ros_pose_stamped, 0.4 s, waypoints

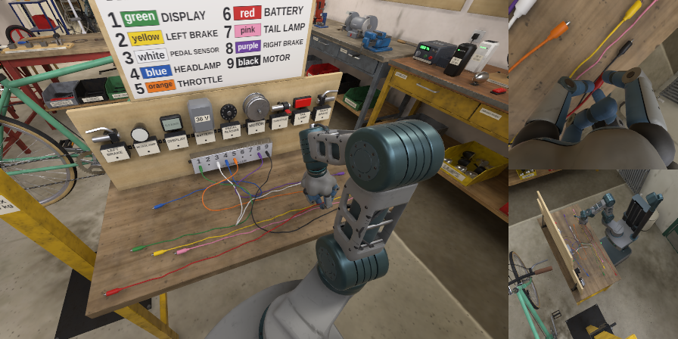R 322 -303 60, -15 -23 -96, -98 13 13, 2, tips 0 -10 157, 34 0 160, 0 10 157, 23 0 98. Base. Head -27 43. Camera 13 125 671, 64 -33 -69, -46 -89 0
pose: {position: {x: 0.3219, y: -0.3033, z: 0.0598}, orientation: {x: 0.660, y: -0.739, z: 0.034, w: 0.134}}
gripper: {position: 0.0015}
thumb: {thumb_x: 0.0000, thumb_y: -0.0104, thumb_z: 0.1573}
index: {index_x: 0.0343, index_y: 0.0000, index_z: 0.1597}
middle: {middle_x: 0.0000, middle_y: 0.0101, middle_z: 0.1569}
ring: {ring_x: 0.0235, ring_y: 0.0000, ring_z: 0.0982}
base: {forward: 0.0000, left: 0.0000, turn_left: 0.000}
head: {pan: -0.479, tilt: 0.758}

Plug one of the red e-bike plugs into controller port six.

gripper: {position: 0.0000}
thumb: {thumb_x: 0.0000, thumb_y: -0.0065, thumb_z: 0.1554}
index: {index_x: 0.0231, index_y: 0.0000, index_z: 0.1578}
middle: {middle_x: 0.0000, middle_y: 0.0012, middle_z: 0.1521}
ring: {ring_x: 0.0234, ring_y: 0.0000, ring_z: 0.0981}
head: {pan: -0.476, tilt: 0.757}
